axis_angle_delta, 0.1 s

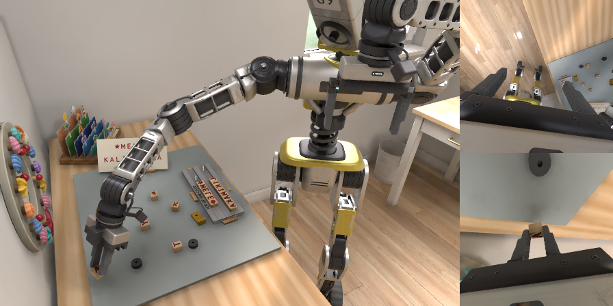R 542 -579 75, 38 -22 -90, 48 88 -1, 25. L 442 -14 475, 0 0 -100, 0 -100 0, 110. Base. Camera 1026 -171 766, -83 -13 -54, -16 99 0

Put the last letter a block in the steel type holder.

right position: -3.3 1.3 0.6; rotation: 0.11 0.00 0.99 4.5; gripper: 0.1
left position: 0.0 0.0 0.0
base: 0.0 0.0 0.0
